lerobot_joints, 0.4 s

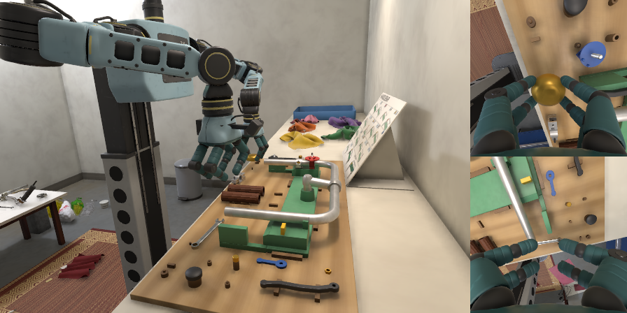R joints 81 85 -95 114 -96 78 -44, 395 -381 163, 0 0 -100, -28 -96 0, 25, tips 19 -21 109, 19 20 109, -19 20 109, -19 -21 109. L joints 65 49 -100 125 -121 77 68, 322 141 67, 0 0 -100, 97 -23 0, 34, tips 19 24 130, 19 -26 130, -19 -25 131, -19 25 131. Torso joints 749. Base. Camera 596 -900 364, -30 92 -26, 95 30 -6
{"right_j1.pos": 81.5, "right_j2.pos": 84.6, "right_j3.pos": -94.8, "right_j4.pos": 114.1, "right_j5.pos": -96.3, "right_j6.pos": 78.2, "right_j7.pos": -43.7, "right_grip.pos": 22, "right_thumb_x.pos": 18.6, "right_thumb_y.pos": -20.9, "right_thumb_z.pos": 108.6, "right_index_x.pos": 18.6, "right_index_y.pos": 20.3, "right_index_z.pos": 108.6, "right_middle_x.pos": -18.6, "right_middle_y.pos": 20.3, "right_middle_z.pos": 109.3, "right_ring_x.pos": -18.6, "right_ring_y.pos": -20.7, "right_ring_z.pos": 109.3, "left_j1.pos": 65.3, "left_j2.pos": 49.5, "left_j3.pos": -100.1, "left_j4.pos": 125.1, "left_j5.pos": -120.7, "left_j6.pos": 76.7, "left_j7.pos": 67.6, "left_grip.pos": 30, "left_thumb_x.pos": 19.2, "left_thumb_y.pos": 24.4, "left_thumb_z.pos": 130.0, "left_index_x.pos": 18.6, "left_index_y.pos": -25.6, "left_index_z.pos": 130.4, "left_middle_x.pos": -18.6, "left_middle_y.pos": -25.3, "left_middle_z.pos": 130.5, "left_ring_x.pos": -18.6, "left_ring_y.pos": 24.7, "left_ring_z.pos": 130.5, "t1.pos": 748.7, "forward.pos": 0.0, "left.pos": 0.0, "turn_left.pos": 0.0}

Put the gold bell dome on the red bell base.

{"right_j1.pos": 81.4, "right_j2.pos": 84.5, "right_j3.pos": -94.8, "right_j4.pos": 114.0, "right_j5.pos": -96.3, "right_j6.pos": 78.1, "right_j7.pos": -43.7, "right_grip.pos": 22, "right_thumb_x.pos": 18.6, "right_thumb_y.pos": -20.9, "right_thumb_z.pos": 108.5, "right_index_x.pos": 18.6, "right_index_y.pos": 20.3, "right_index_z.pos": 108.5, "right_middle_x.pos": -18.6, "right_middle_y.pos": 21.0, "right_middle_z.pos": 109.3, "right_ring_x.pos": -18.6, "right_ring_y.pos": -20.7, "right_ring_z.pos": 109.2, "left_j1.pos": 72.7, "left_j2.pos": 46.8, "left_j3.pos": -90.7, "left_j4.pos": 122.4, "left_j5.pos": -107.5, "left_j6.pos": 85.1, "left_j7.pos": 81.6, "left_grip.pos": 17, "left_thumb_x.pos": 18.7, "left_thumb_y.pos": 5.6, "left_thumb_z.pos": 123.4, "left_index_x.pos": 18.6, "left_index_y.pos": 4.3, "left_index_z.pos": 118.5, "left_middle_x.pos": -18.6, "left_middle_y.pos": 4.4, "left_middle_z.pos": 117.8, "left_ring_x.pos": -18.6, "left_ring_y.pos": -4.5, "left_ring_z.pos": 117.9, "t1.pos": 749.2, "forward.pos": 0.1, "left.pos": -0.1, "turn_left.pos": 0.0}
